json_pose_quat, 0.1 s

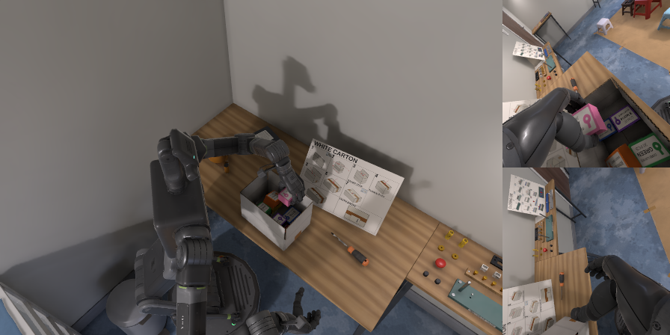R 332 -431 1134, 59 73 -36, 38 -64 -67, 76, tips 15 1 125, 21 92 125, 4 92 125, -12 93 122, -28 93 108. L 402 24 1038, -7 12 -99, -52 85 14, 50, tips 15 -13 124, 21 -78 126, 4 -79 125, -12 -79 121, -28 -77 109. Base. Camera 113 -757 2273, 11 61 -78, 97 -22 -3
{"right": {"position": [0.332, -0.431, 1.134], "rotation": [0.424, -0.824, -0.035, -0.375], "gripper": 0.076, "thumb": [0.015, 0.001, 0.125], "index": [0.021, 0.092, 0.125], "middle": [0.004, 0.092, 0.125], "ring": [-0.012, 0.093, 0.122], "little": [-0.028, 0.093, 0.108]}, "left": {"position": [0.402, 0.024, 1.038], "rotation": [0.017, 0.270, -0.960, -0.067], "gripper": 0.050, "thumb": [0.015, -0.013, 0.124], "index": [0.021, -0.078, 0.126], "middle": [0.004, -0.079, 0.125], "ring": [-0.012, -0.079, 0.121], "little": [-0.028, -0.077, 0.109]}, "base": [0.000, 0.000, 0.000]}

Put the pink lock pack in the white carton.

{"right": {"position": [0.332, -0.433, 1.133], "rotation": [0.425, -0.823, -0.034, -0.374], "thumb": [0.015, 0.002, 0.125], "little": [-0.028, 0.095, 0.108]}, "left": {"position": [0.405, 0.026, 0.992], "gripper": 0.035, "thumb": [0.015, -0.032, 0.121], "index": [0.021, -0.068, 0.124], "middle": [0.004, -0.074, 0.124], "ring": [-0.012, -0.076, 0.122], "little": [-0.028, -0.076, 0.110]}}
